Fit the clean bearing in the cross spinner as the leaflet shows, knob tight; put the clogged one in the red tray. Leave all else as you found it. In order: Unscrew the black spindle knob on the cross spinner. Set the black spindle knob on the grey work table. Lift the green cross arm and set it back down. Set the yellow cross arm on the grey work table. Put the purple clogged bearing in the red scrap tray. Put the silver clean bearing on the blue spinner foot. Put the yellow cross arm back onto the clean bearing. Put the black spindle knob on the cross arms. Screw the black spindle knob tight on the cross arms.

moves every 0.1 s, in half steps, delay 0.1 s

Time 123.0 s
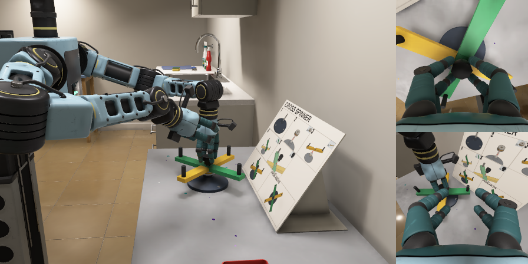C517 R502565471555551566577500436046t519469631i519531631m481531631r481469631e429529372 L506598514500600500473500404023t519519631i519479632m481481631r481519631e451545567

L498500500500586500500t500487495i500521491m500519492r500482493
L498500500500614500500t500486494i500524489m500521490r500481491e505482503
L498498500498626500500t500486494i500524489m500521490r500480491
L498498500498630500500t500485494i500525488m500523489r500479490
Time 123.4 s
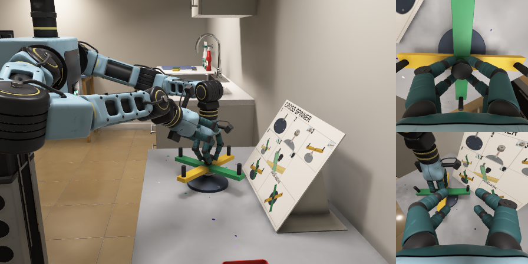C517 R502565472555551566577500436046t519469631i519531631m481531631r481469631e429529372 L506599514500600501431500428018t519516630i519482631m481484630r481515630e451544567

L498498500498632500500t499484493i500528486m500525487r500477488
L498498500500632500500
L498496500500632500500e504484501
L496496499500632500500
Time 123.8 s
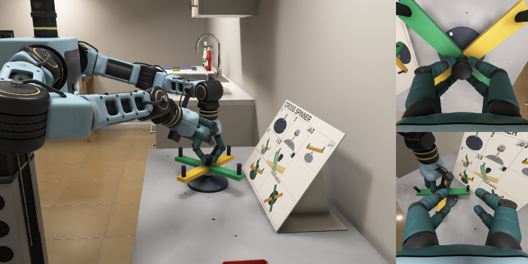C517 R502565472555551566577500436046t519469631i519531631m481531631r481469631e429529372 L507599514500600500400500496018t519516630i519482630m481484630r481515629e452542568

L496496499500632500500
L496496499500632500500
L496496499500632500500
L496496499500632500500e506486497
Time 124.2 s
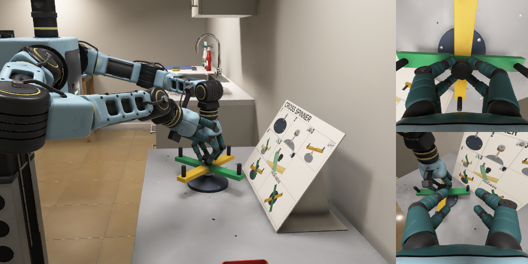C517 R502566472555551566577500436046t519469631i519531631m481531631r481469631e428529372 L507599514500600500426500567018t519516630i519482630m481484630r481515629e453540569

L496496499500632502500
L494496499500632502500
L494496499500632500500
L494496499500632500500
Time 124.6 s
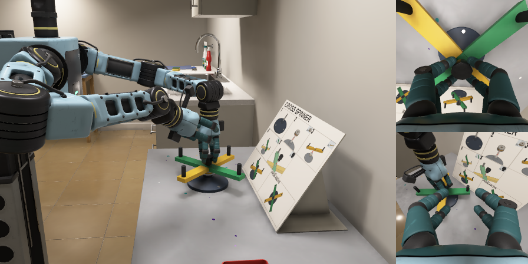C517 R502566471555551566577500436046t519469631i519531631m481531631r481469631e428529372 L507599514500600500494500600018t519516630i519483630m481485630r481515630e453538569

R496498501500500498500 L494496501500632500500e504490497
L494496501500632500500
L494498501500632500500
L494496501500632500500
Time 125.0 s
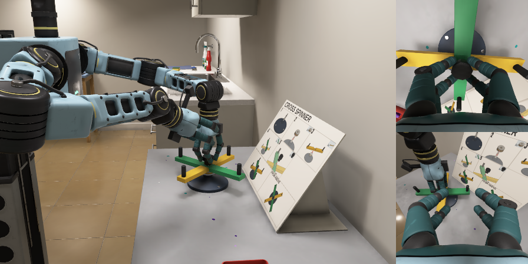C517 R502565471556550566577499436046t519469631i519531631m481531631r481469631e428529372 L507599514500600500566500575018t519516630i519483630m481485630r481515630e453537569

R496498503 L494496501500632500500e504488497
L494496503500632500500t500483493i500528486r500476488
L494496503500632500500
L494496503500632500500
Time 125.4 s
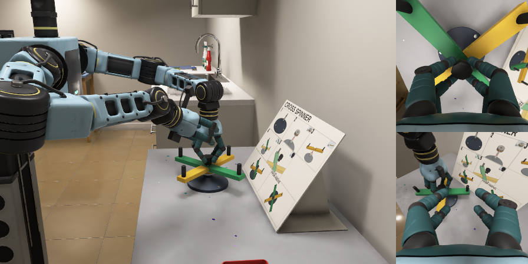C517 R502565471556550566577499436046t519469631i519531631m481531631r481469631e428529372 L507599514500600500599500517018t519517630i519483630m481485630r481515630e454535569

L496496503500626500500
L496496503500590500500
hold
Lt499483493m500523489r500477489
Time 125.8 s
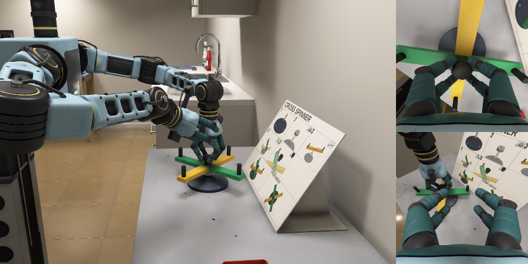C517 R502565471556550566577499436046t519469631i519531631m481531631r481469631e428529372 L507599514500600500586500449017t520516630i519483630m481485630r481515630e454535569

hold
Lt499486494i500524489m500520491r500481491
Lt499489496i500519492m500515494r500485494
Lt499494498i500510496m500508497r500492497
Lt500499500i500501500m500501500r500499500
Lt500502500i500498500m500498500r500502500
Lt500504500i500496500m500496500r500503500
Lt500506500i500494500m500493500r500507500
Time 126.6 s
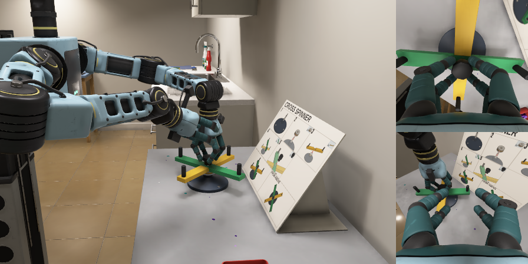C517 R502565471556550566577499436046t519469631i519531631m481531631r481469631e428529372 L507599514500600500582500443022t519519630i519480631m481483630r481517630e454535569

Lt499507500i500493500m500492500r500508500
L498500502500476500500i500496500r500508500
L498500502500432500500t499502500r500504500e502498498
L498500500500394500500
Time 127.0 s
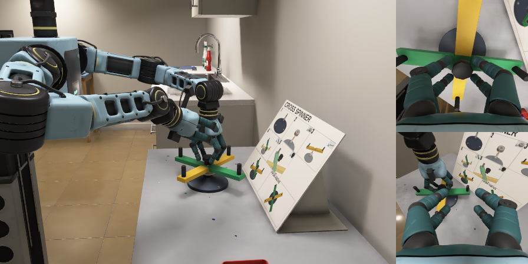C517 R502565471556550566577499436046t519469631i519531631m481531631r481469631e428529372 L507599514500600500586500449035t519526630i519474631m481475630r481525630e454535569

L498498500500374498500t500500501m500500501r500500501
L496498501500366500500
L496498503500364500500e500504498
L498500502500364500500
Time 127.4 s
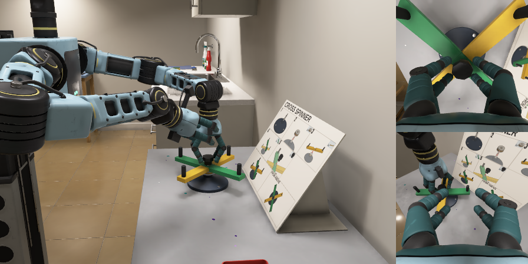C517 R502565471556550566577499436046t519469631i519531631m481531631r481469631e428529372 L507599514500600500598500519035t518526631i519475631m481475631r481526631e454535569

L498500502500364500500
L498500500500364500500
L496498501500364500500
L496498501500364500500e499506496
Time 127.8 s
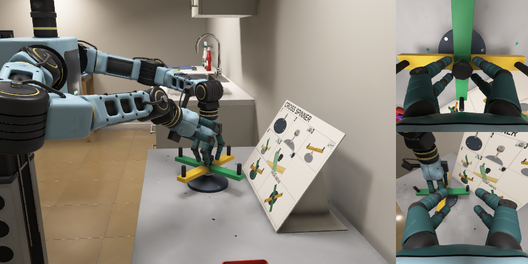C517 R502565471556550566577499436046t519469631i519531631m481531631r481469631e428529372 L507599514500600500555500584035t519526631i519475631m481475631r481526631e453536569

L496498503500364500500
L498500502500364500500
L498500502500364500500
L498500502500364498500e498508498
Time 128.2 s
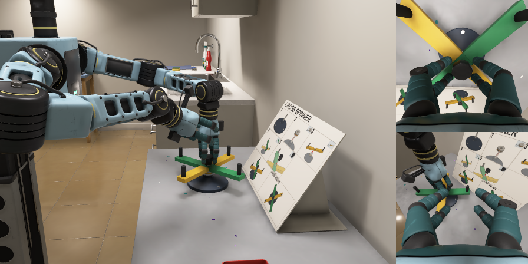C517 R502565471556550566577499436046t519469631i519531631m481531631r481469631e428529372 L507599514500600500478500598035t519526631i519475631m481475631r481526631e453538569

L498498502500364498500
L496498503500364498500
L496498501500364500500
L496500501500364500500e497510496
